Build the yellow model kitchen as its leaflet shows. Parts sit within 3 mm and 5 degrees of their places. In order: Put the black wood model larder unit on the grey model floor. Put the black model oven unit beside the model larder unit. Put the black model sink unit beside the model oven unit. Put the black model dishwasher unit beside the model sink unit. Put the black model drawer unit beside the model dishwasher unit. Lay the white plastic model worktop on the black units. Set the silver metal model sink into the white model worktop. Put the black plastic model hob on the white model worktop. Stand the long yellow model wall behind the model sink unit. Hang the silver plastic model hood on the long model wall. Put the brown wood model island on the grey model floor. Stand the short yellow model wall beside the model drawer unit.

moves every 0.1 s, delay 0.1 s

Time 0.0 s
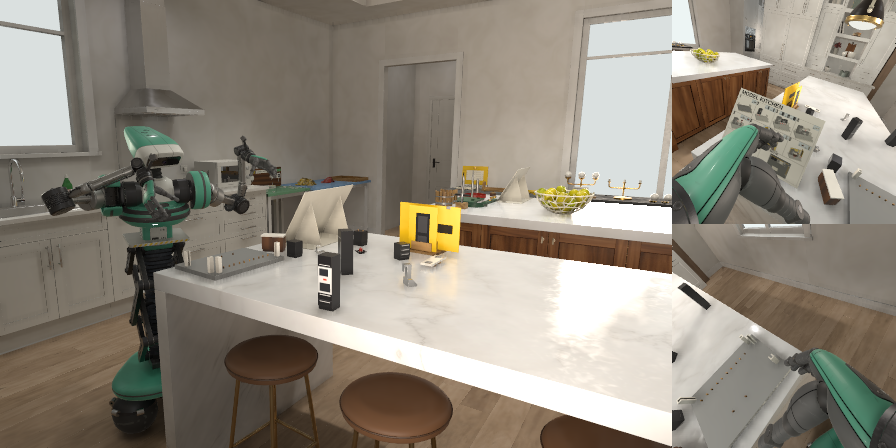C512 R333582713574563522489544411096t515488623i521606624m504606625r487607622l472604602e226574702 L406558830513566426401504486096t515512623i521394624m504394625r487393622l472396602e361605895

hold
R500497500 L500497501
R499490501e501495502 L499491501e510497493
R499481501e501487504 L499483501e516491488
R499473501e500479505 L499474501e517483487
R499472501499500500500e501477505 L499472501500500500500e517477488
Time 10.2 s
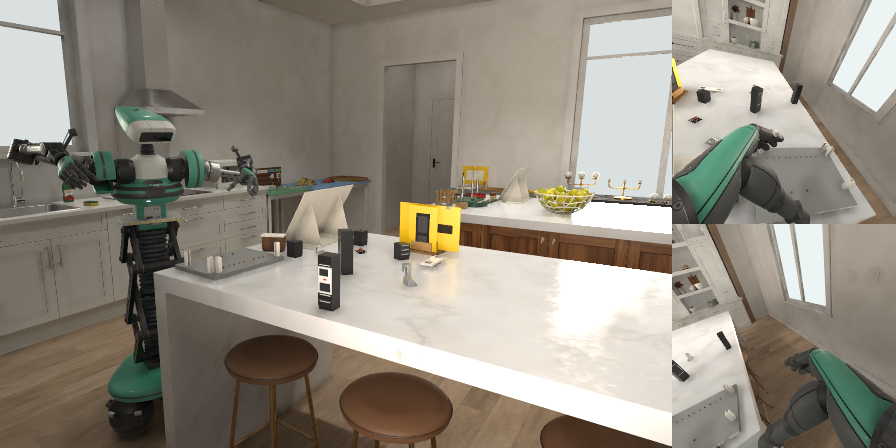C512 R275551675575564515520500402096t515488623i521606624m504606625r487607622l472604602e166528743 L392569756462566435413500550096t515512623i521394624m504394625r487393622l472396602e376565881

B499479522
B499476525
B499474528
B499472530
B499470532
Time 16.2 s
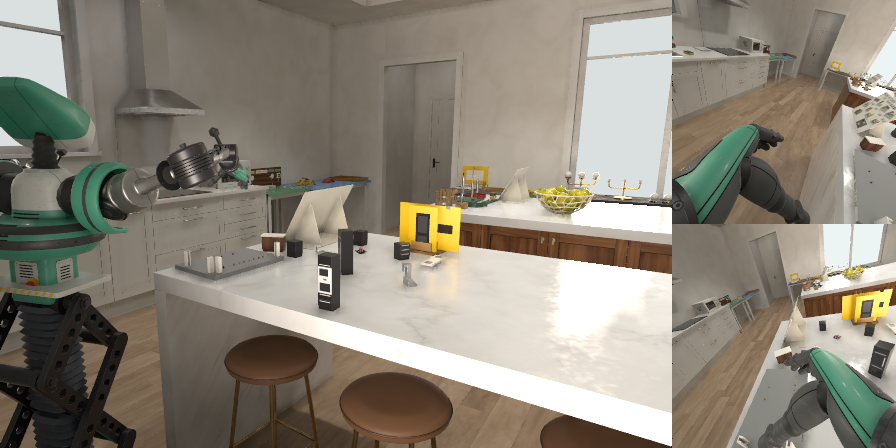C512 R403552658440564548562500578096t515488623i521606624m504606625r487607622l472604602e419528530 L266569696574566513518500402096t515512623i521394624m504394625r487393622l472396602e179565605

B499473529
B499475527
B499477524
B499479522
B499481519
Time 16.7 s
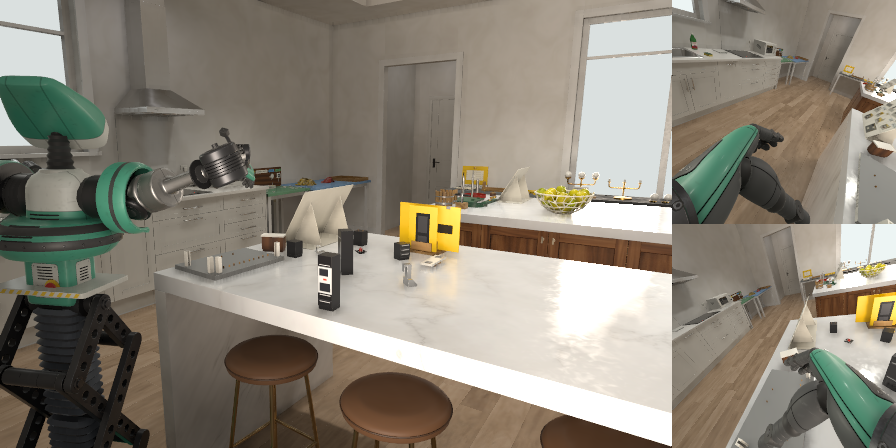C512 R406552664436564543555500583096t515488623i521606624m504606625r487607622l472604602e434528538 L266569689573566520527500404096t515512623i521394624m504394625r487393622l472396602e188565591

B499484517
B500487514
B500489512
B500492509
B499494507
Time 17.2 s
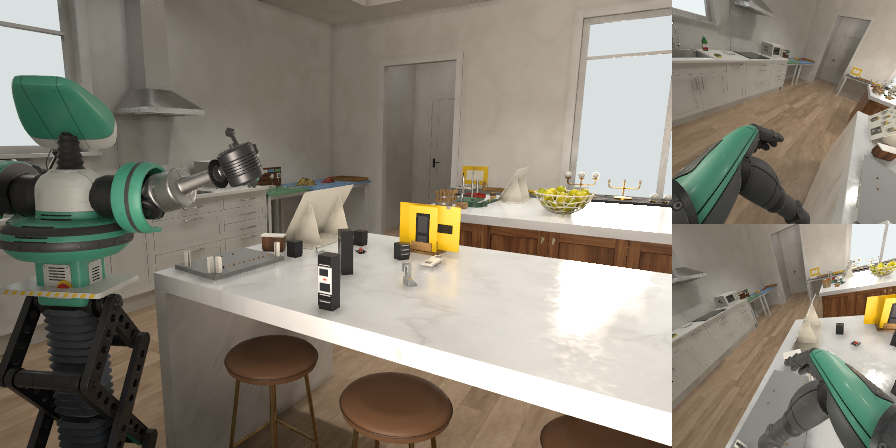C512 R407552667434564540552500586096t515488623i521606624m504606625r487607622l472604602e442528543 L266569686572566523531500405096t515512623i521394624m504394625r487393622l472396602e194565583

hold
hold
hold
hold
hold
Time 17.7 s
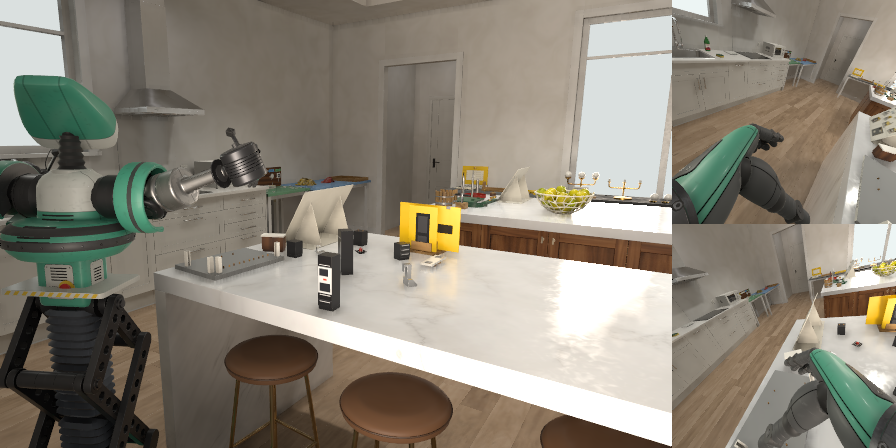C512 R407551667434564539551500586096t515488623i521606624m504606625r487607622l472604602e442528543 L266569685572566523531500405096t515512623i521394624m504394625r487393622l472396602e194565582

hold
hold
hold
hold
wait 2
Ri501500500m501500500r500484501l500495502
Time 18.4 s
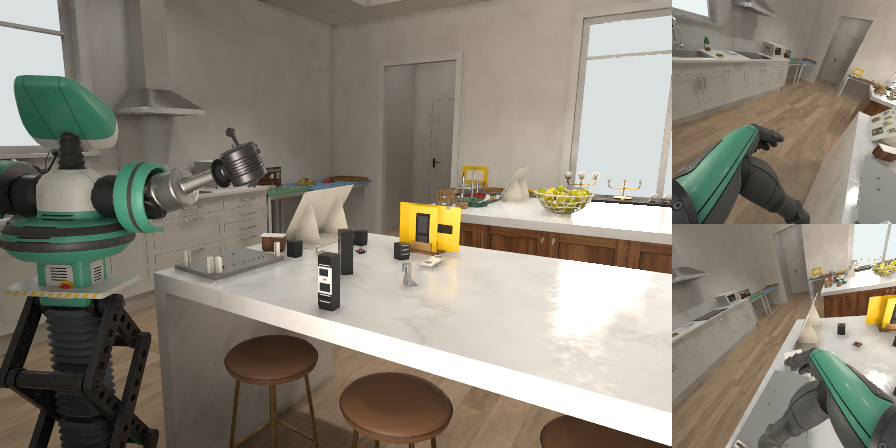C512 R407552667434564539551500586096t515488623i521606624m504606625r487607622l472604602e442528543 L266569685572566523531500405096t515512623i521394624m504394625r487393622l472396602e194565582

Ri502500500r500456492l502471507
Ri502500500m502500500r502438465l506442491
Rr503453448l507442463
Rr502480458l504468455
Rr501497481l501493468
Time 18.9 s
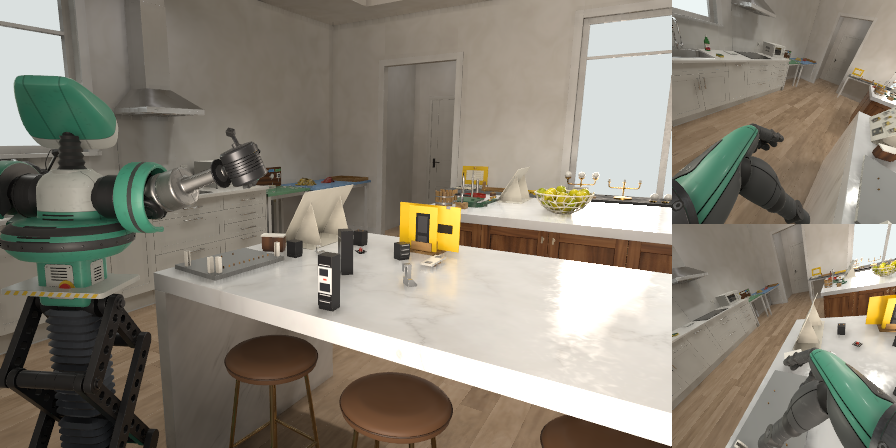C512 R407552667434564539551500586096t515488623i523606624m506606625r490540579l479539582e442528543 L266569685572566523531500405096t515512623i521394624m504394625r487393622l472396602e194565582

Rl500500490
R501500500t500501500i500495501m500498500r500501496l501501495
R510504500500502500500t500507501i500490501m500493500
R523509499500505500500t500511501i501486501m500488500
R537513499500508500500t500513501i501495500m500488500r500500499
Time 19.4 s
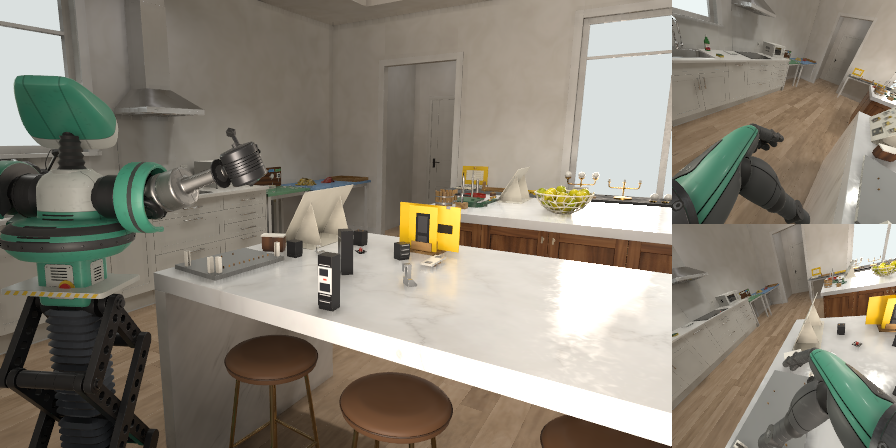C512 R410553667435564540553500585092t515492624i523597626m506602625r490540567l479539560e442528542 L266569685572566523531500405096t515512623i521394624m504394625r487393622l472396602e194565582

R546516498500510500500t500505500i500496500m500495500
R550519498500511500500t500505500i500498500m500495500
R552520498500512500500t500506500i500495500r500500499
R552520499500512500500t500502500i500499500m500499500r500499500
R551520499499512499500m500499500r500500501
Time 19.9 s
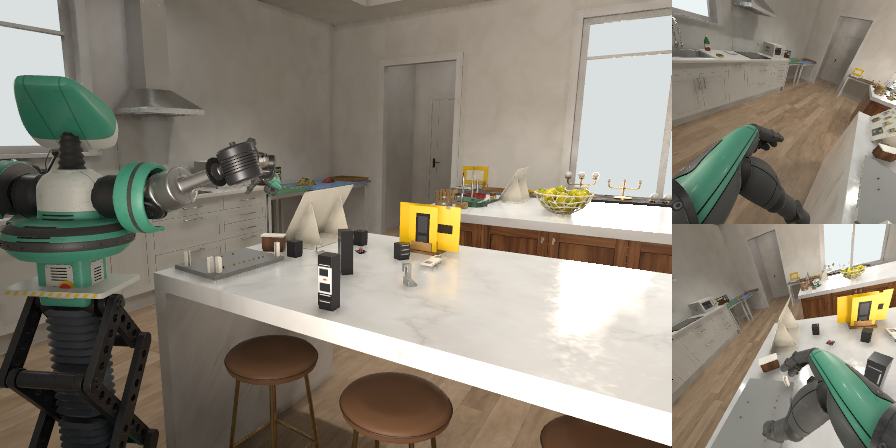C512 R434561667443564552567500574071t515505624i524589626m506591625r490540566l479539559e441528539 L266569685572566523531500405096t515512623i521394624m504394625r487393622l472396602e194565582

R551520499499512499500r500500501
R552519498499512500500
R552520498500512500500
R552520498500512500500r500500499
R551519499500512500500
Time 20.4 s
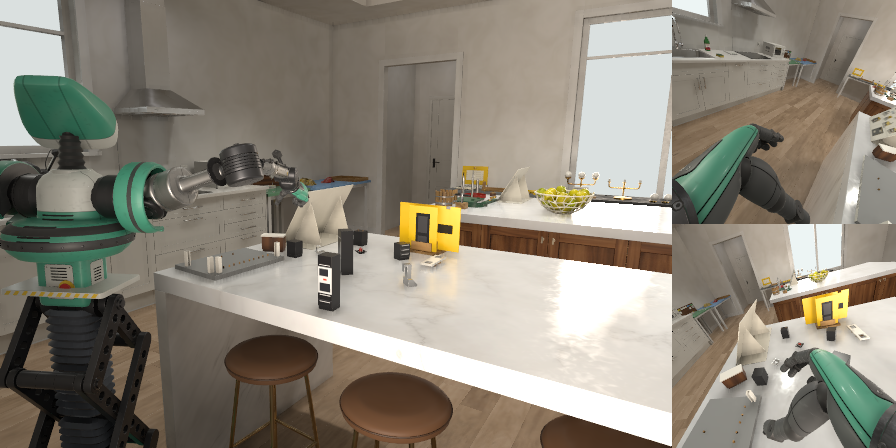C512 R463573668456564563582500557072t515503624i524590626m506590625r490540566l479539559e443530542 L266569685572566523531500405096t515512623i521394624m504394625r487393622l472396602e194565582

R551519499500512500500
R551519499500512499500e506506515
R551520499499512499500e506508516
R551520499499512500500e507512518
R551520499500512500500
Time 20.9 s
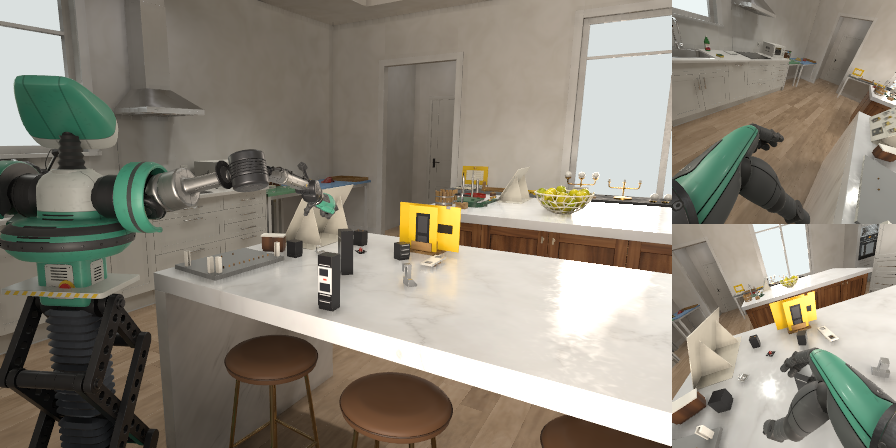C512 R489583668469565570592501540072t515503624i524590626m506590625r490540566l479539559e446535550 L266569685572566523531500405096t515512623i521394624m504394625r487393622l472396602e194565582

R548518499500511500500
R542515499500510500500
R534512499500508500500
R527510499500507500500
R516506500
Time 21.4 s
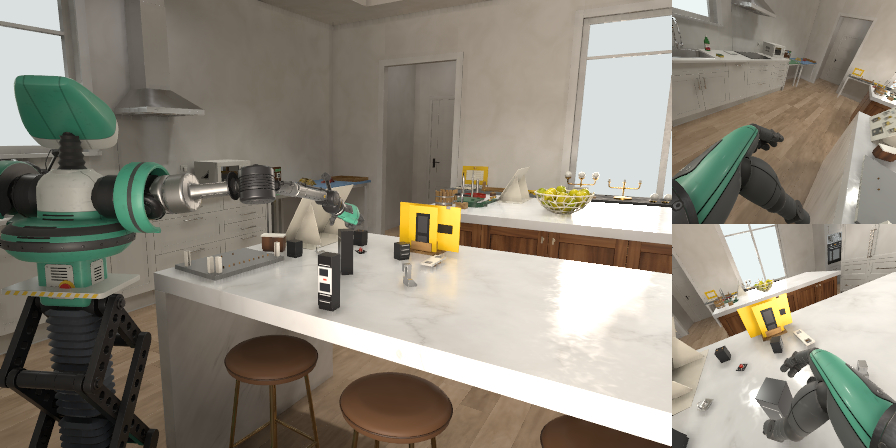C512 R508590668479565573596501526072t515503624i524590626m506590625r490540566l479539559e449545557 L266569685572566523531500405096t515512623i521394624m504394625r487393622l472396602e194565582

R507502500
hold
hold
hold
hold
hold
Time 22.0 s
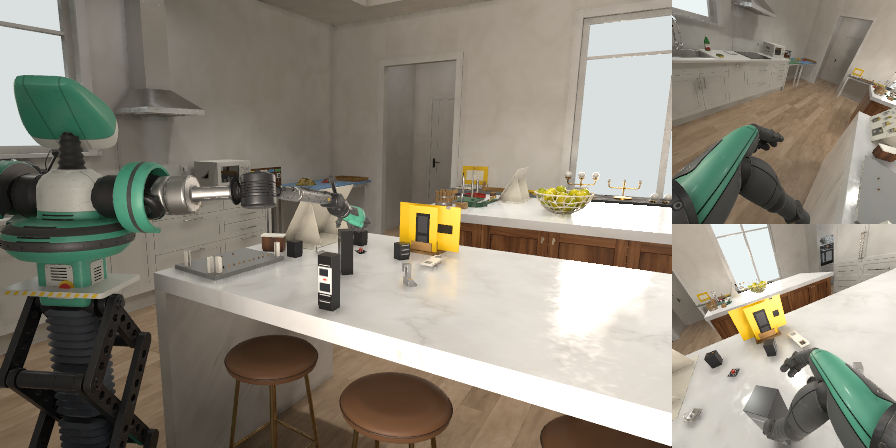C512 R511591668481565574597501524072t515503624i524590626m506590625r490540566l479539559e449546558 L266569685572566523531500405096t515512623i521394624m504394625r487393622l472396602e194565582

R500499500
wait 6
R497509509
R494519518
R493524521
R495520519
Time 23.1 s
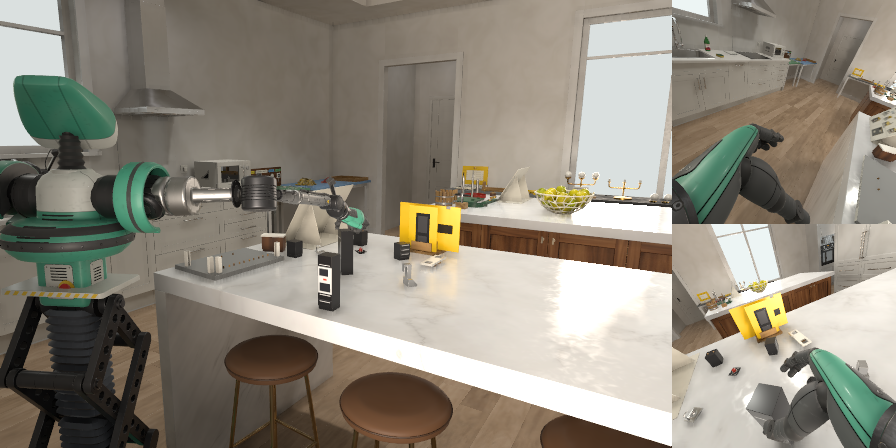C512 R510597674481565574597501524072t515503624i524590626m506590625r490540566l479539559e449553562 L266569685572566523531500405096t515512623i521394624m504394625r487393622l472396602e194565582

R496516514500501500500
R496512511
R498506505
R499502502
hold
